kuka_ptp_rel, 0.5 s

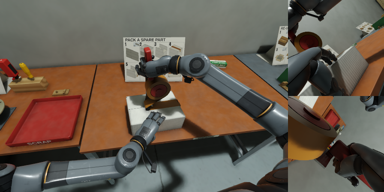R joints 19 63 -16 111 -75 30 44, 597 -139 1150, 97 23 -8, -25 94 -25, 0, tips 30 73 98, 26 78 124, 6 31 75, -11 24 73. L joints 44 34 -93 107 -47 -46 104, 423 -158 901, 45 -45 -77, -55 53 -64, 90, tips 17 6 124, 29 -100 124, 6 -101 124, -17 -99 121. Torso joints 687. Base. Head -14 46. Camera 127 -19 1443, 68 -17 -72, -25 -97 0

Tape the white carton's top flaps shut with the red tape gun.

R: PTP_REL {A1 14.57, A2 -1.26, A3 -13.43, A4 0.28, A5 -17.11, A6 -5.15, A7 21.08}
L: GRIP(74.8)
L: SET_index({index_x -0.1, index_y 1.7, index_z 1.4})
L: SET_middle({middle_x 0.0, middle_y 1.6, middle_z 0.0})
